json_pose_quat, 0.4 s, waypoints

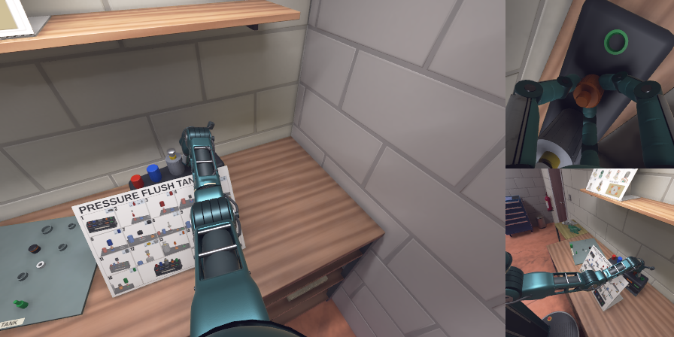R 760 218 160, 30 15 -94, -84 -42 -34, 26, tips 0 -21 152, 18 10 151, -19 11 151. Base. Camera 113 0 744, 71 0 -70, 0 -100 0
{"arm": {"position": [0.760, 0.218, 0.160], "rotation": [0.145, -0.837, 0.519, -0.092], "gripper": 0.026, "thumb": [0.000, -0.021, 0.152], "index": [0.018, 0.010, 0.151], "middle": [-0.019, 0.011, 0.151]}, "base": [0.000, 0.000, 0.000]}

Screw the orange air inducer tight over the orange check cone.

{"arm": {"position": [0.760, 0.218, 0.162], "rotation": [0.146, -0.834, 0.524, -0.093], "gripper": 0.031, "thumb": [0.000, -0.024, 0.152], "index": [0.021, 0.011, 0.151], "middle": [-0.022, 0.012, 0.151]}, "base": [0.000, 0.000, 0.001]}
